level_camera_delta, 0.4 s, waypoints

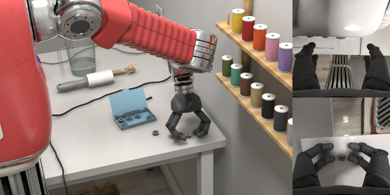R 82 873 1282, 7 95 -31, -97 0 -24, 32, tips 18 -24 131, 18 23 130, -18 24 131, -18 -24 130. L -502 633 1259, 0 100 0, 96 0 27, 126, tips 18 74 147, 18 -74 147, -18 -74 147, -18 74 147. Camera 878, -3 49 87, 100 6 0

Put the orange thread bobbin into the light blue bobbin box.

R500497499501501501486t500506500i500492500m500492500r500508500 L500500500
